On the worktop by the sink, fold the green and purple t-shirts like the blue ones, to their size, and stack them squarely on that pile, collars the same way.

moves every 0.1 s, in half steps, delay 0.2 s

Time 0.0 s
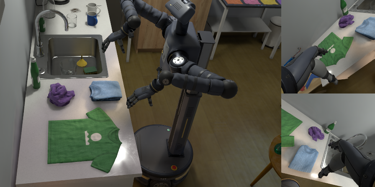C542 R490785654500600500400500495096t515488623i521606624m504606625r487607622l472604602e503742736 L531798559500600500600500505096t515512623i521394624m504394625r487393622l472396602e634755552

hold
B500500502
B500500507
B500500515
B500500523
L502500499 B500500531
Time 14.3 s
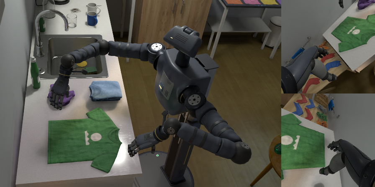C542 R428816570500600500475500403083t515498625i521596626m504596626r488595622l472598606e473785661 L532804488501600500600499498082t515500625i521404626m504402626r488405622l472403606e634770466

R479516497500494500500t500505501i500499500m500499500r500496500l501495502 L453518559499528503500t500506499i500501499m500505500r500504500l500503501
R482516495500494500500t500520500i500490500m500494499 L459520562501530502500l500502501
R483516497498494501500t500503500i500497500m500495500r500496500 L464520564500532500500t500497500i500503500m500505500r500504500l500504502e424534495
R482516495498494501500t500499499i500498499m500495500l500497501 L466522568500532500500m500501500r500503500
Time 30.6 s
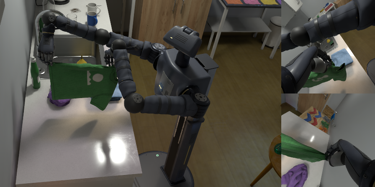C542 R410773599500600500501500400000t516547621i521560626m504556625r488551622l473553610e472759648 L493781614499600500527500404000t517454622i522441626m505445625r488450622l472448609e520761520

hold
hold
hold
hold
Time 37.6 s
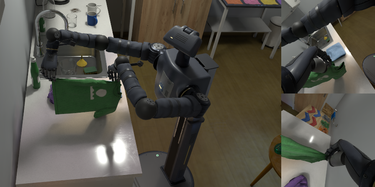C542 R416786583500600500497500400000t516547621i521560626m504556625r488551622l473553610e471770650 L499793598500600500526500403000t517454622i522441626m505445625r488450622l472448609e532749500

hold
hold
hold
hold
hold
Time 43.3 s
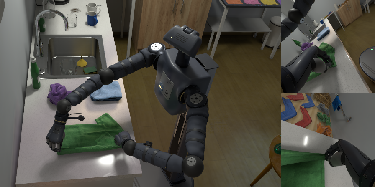C542 R432846516500600499475499403000t515547621i521559626m504556625r488551622l473553610e483794604 L515852533493596525525526407000t517454622i521441626m505445625r488450622l472448609e588791460

R501518502500496500500e503504492 L504508489510498502500
R501520502502496499500e507502488 L503508488510498502500
R501522502502494499500e510500484 L502508486511500504500
R499522503500494500500e509502487 L505510487511500504500
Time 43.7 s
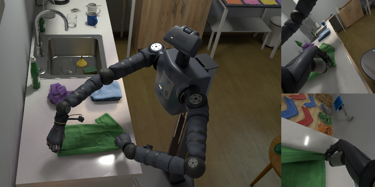C542 R432849516500600500477500403000t515547621i521559626m504556625r488551622l473553610e483793603 L516853532492595531525532409000t517454622i521441626m505445625r488450622l472448609e590793461

R498518501500494500500 L504508489508500503500
R499516503500496500500 L503506492508500503500
R501512502 L501506493
R499510503500498500500 L502504495504500500500
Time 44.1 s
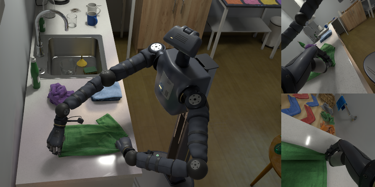C542 R432854516500600500481500402000t515547621i521559626m504556625r488551622l473553610e485793599 L516855529489592537525539411000t517454622i521441626m505445625r488450622l472448609e593795461

hold
hold
hold
Rt505531481i499475488m501490494 Lt504469481i498526489m499511495
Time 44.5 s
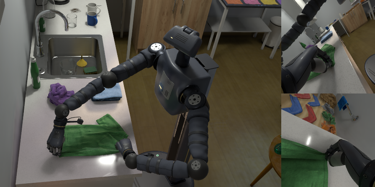C542 R432856517500600500483500401000t515547621i521560626m504556625r488551622l473553610e487794597 L517855528489591541524542413000t517454622i521441626m505445625r488450622l472448609e594797461

Rt502515492i499484493m501494497r500503500l499503500 Lt501483492i499517494m499506497r500497500l500497500
Rt500496501i500494498m501500500r500506500l500505500 Lt499502501i499506498m499501500r500494500l500494500
Rt500489503i500498499m500502500r500507500l500505499 Lt499509502i500502499m500498500r500493500
Rt499488503l500505500 Lt498510503i499502499l500496500
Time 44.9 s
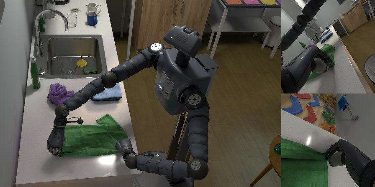C542 R432856517500600500483500401000t515546621i520560626m504556625r488553622l472555610e487794597 L517855528489591541524542413000t516455622i522442626m504445625r488448622l472446609e594797461

Rt499490502m500502500l500503500 Lt499508502l500498500
Rt500489501i501504500m500504500r500504500l500505500 Lt500506501i500497500m500497500r500497500l500496500
Rt500494500r500504500l500504500 Lt500502500
Rt500499500i500503500
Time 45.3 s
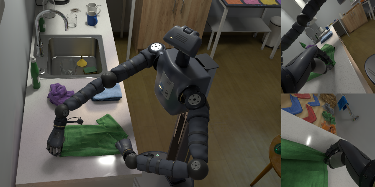C542 R432856517500600500483500401009t515535624i521558625m504558625r488558622l472560609e487794597 L517856528489591541524542413006t515464625i521444625m504443625r488442622l472441609e594797461

hold
Rt500499500i500504500m500504500r500504500l500504500 L500500500t500502500i500497500m500497500r500497500l500497500
hold
hold
hold
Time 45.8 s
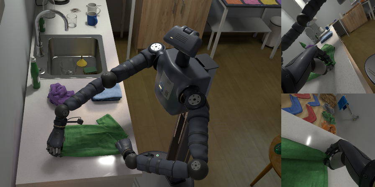C542 R432856517500600500483500401017t515530624i521562625m504562625r488563622l472565609e487794597 L516856528489591541524542413011t515466625i521440625m504440625r488439622l472437609e594797461

Rt500496500i500504500m500504500r500504500l500504500 Lt500503500i500497500m500497500r500497500l500497500
hold
hold
hold
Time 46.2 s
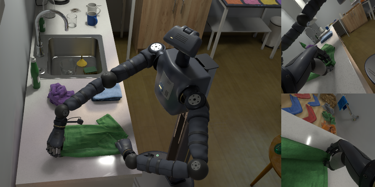C542 R432856517500600500483500401026t515527624i521567625m504567625r488568622l472570609e487794597 L516856528489591541524542413018t515469625i521437625m504436625r488436622l472434609e594797461

Rt500495500i500504500m500504500r500504500l500504500 Lt501503500i500497500m500498500r500498500l500498500
hold
Lr500498500
Lt500503500
hold
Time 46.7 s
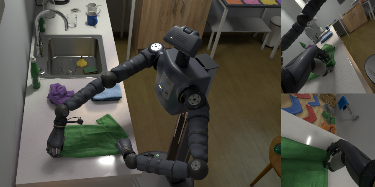C542 R432856517500600500483500401035t515522624i521572625m504572625r488572622l472574609e487794597 L516856528489591541524542413023t515472625i521433625m504434625r488433622l472431609e594797461

hold
Lt500503500
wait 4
L499502498
hold
hold
hold
R502494499 L501494497498500501500t499505501i500499500m500498500r500499500l500498500
R502484499 L502486495496502500500t499507501i500498500m500497500r500497500l500497500
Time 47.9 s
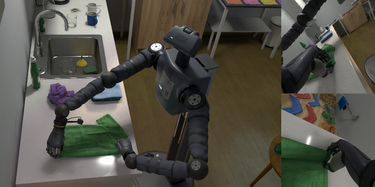C542 R432856517500600500483500401038t514520624i521573625m504573625r488573622l472575609e487794597 L516856528489591541524542413025t515473624i521432625m504433625r488432622l472431609e594797461

R500474500 L501478493495502498500t500504500
R500468500 L502470495492500497500t500500499
R501462502 L502462499488500497500t500498500
R501456506t501501500 L499456503485500496500t500498500e495468494
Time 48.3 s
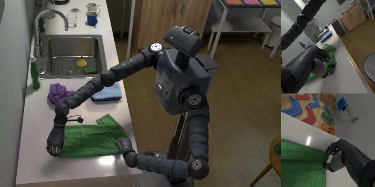C542 R432852516500600500483500401038t514520624i521573625m504573625r488573622l472575609e485793599 L517852526490592538524539411033t515479625i521431625m503430625r488429622l472428609e594795461

R501454511 L496454506485500496500e488466495
R500456513t500502500r500499500l500499500 L494454510484500494500
R500460513t500501500i500499500m500499500 L493460512484500494500
R502466513i500501500m500501500 L493466512485500496500
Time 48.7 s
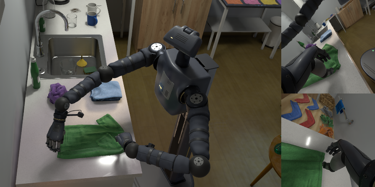C542 R432843518500600500483500401037t515521624i521573625m504573625r488573622l472575609e481790604 L516843527492596527525528407031t515477624i521431625m503430625r488429622l472428609e594789459

R501474511t500505499i500498500m500499500 L495474512490500498500
R500482509t500501500i500499500 L495480509493500499500
R501490506t500499500 L498490505
hold
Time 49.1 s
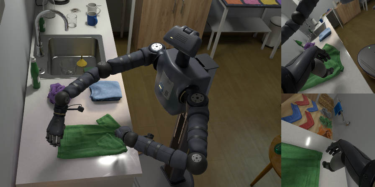C542 R432837520500600500483500401035t515523624i521572625m504573625r488572622l472574609e478787610 L515837529494598519526519405031t515477624i521430625m503430625r488429622l472428609e590784459

R500500500 L500500500
hold
R501500502r500499500 L499498503499500498500
R500492509 L495490512496502497500
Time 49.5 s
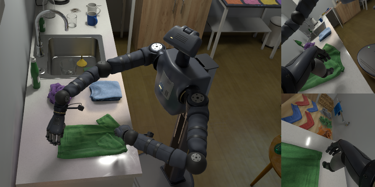C542 R432835521500600500483500401035t515522624i521571625m504572625r488572622l472574609e478787611 L515836529495598517526518405031t515477624i521430625m503430625r488429622l472428609e589784459

R499484516500498500500l500499500 L488478521493502499500
R495472527498496501500t500506499i500498500m500499500 L482466536490504498500
R496466538498496501500t500501500i500499500r500499500 L477458549487504495500e435470512
R495462549500494500500t500507499i500497500m500498500 L472454561484504494500e417460521
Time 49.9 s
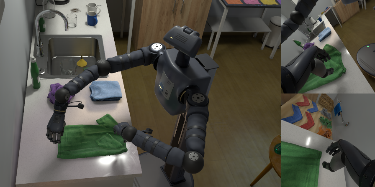C542 R432833523500600500484500401035t515522624i521571625m504572625r488572622l472574609e477787613 L513833532496599513525514404031t515477624i521430625m503430625r488429622l472428609e585782459

R493462554500492500500t500498500i500501500m500501500l500499500 L467454569485504496500e408460529
R492468557500492500500t500503500i500498500m500499500 L463462576488504497500
R491478560500492500500t500497501i500501500 L463474576492502497500
R490490563502490499500 L463486576e422478545
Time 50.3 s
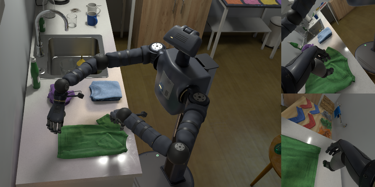C542 R431825533499600499488499401030t515526624i521570625m504571625r488571622l472573609e473784623 L507823545500600503522503402031t515477624i521430625m503430625r488429622l472428609e569775464

R490496563502490499500i500501500e492500548 L463494576
R490500556500490500500e495500545 L467498569
R491500549499490498500e498500537 L471500559
R494500538499492498500 L477500544
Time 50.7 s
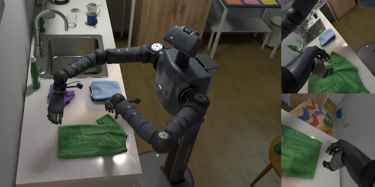C542 R429823547499600500495500400031t515524624i521570625m504570625r488571622l472573609e471784635 L499821561501600500521500402031t515477624i521430625m503430625r488429622l472428609e551770473

R497500526500494500500 L484500532
R499500512 L493500517
hold
R500500500
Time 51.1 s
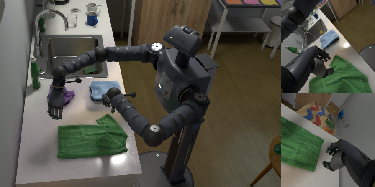C542 R428823554499600499501499400031t515524625i521570625m504570625r488571622l472573609e471785641 L494821570501600500521500402031t515477624i521430625m503430625r488429622l472428609e542770481

hold
L501500502
R499506503 L497506508
R500512504502498499500 L494514516498502501500
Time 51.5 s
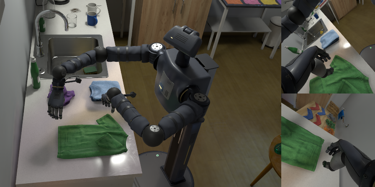C542 R428823554500600499501499400031t515524625i521570625m504570625r488571622l472573609e471785642 L494821570501600500522500402031t515477624i521430625m503430625r488429622l472428609e542770481

R498522505502494499500 L494522523
R498528505500494500500 L490530529
R499536507500494500500 L488540535
R498542510500494500500 L487546537
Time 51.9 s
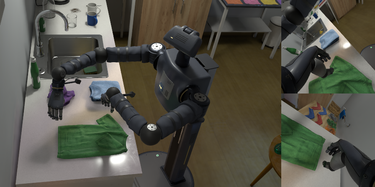C542 R427827555500600500504500400031t515524625i521570625m504570625r488571622l472573609e471786641 L493824574500600500521500402031t515477624i521430625m503430625r488429622l472428609e539771484

R498548510500494500500 L489550537e476518527
R499548507500494500500 L488552530
R499550507 L492554524
R498550505 L494556519
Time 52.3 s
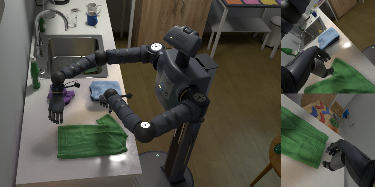C542 R427836557500600500508500400031t515524625i521570625m504570625r488571622l472573609e472790642 L490834582500600499521499402031t515477624i521430625m503430625r488429622l472428609e534775490

R500554504 L494556516
R500554504e505520497 L495558512
R500550504e505516497 L495554509
R502542504 L498546505
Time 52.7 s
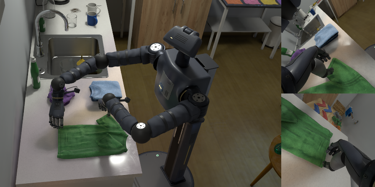C542 R427848558500600500509500400031t515524625i521570625m504570625r488571622l472573609e473796641 L489847586500600499521499402031t515477624i521430625m503430625r488429622l472428609e531782495

R502532504 L499534503
R501522502 L500524500
R500512500 L500514500
hold
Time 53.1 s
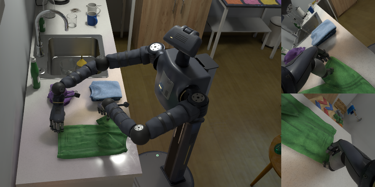C542 R427855559500600500509500400031t515524625i521570625m504570625r488571622l472573609e474800641 L488855587500600500521500402031t515477624i521430625m503430625r488429622l472428609e530788497

hold
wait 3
R500502500 L500502500
R500504500 L500504500
R500506500 L500506500
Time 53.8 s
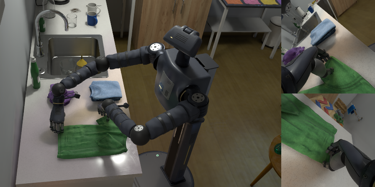C542 R427857559500600500509500400031t515524625i521570625m504570625r488571622l472573609e474800640 L488857587500600500521500402031t515477624i521431625m503430625r488429622l472428609e530789497

R500508500 L500508500m501500500
Rm500501501
Li500499500
R500508500
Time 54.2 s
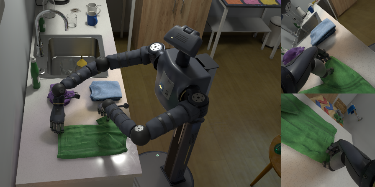C542 R427857559500600500509500400031t515524625i521570625m504569625r488571622l472573609e474801640 L488857587500600500521500402031t515477624i521431625m504431625r488429622l472428609e530790497

R500510500t500502500i500498501m500499501r500498500l500498500 Lr500503500l501502500
Rt501509498i500497500m500499500r500494500l500494500 L501506497t501490498i500504499m500502500r500506500l501506500
R502510499t502520495i499492498m500496499 L500506496t502478494i499510498m500505499
R501510497t503530489i499485495m500492497r500495500l501495500 L500506496t504466487i499518495m500509497
Rt503531486i499483494m500490497 L500506496t505464482i499520493m500511496r500503500l500502500
R501506497t503523488i500486495m500492498r500497500l500497500 L502504495t503477487i500515494m500509497r500504500l500503500
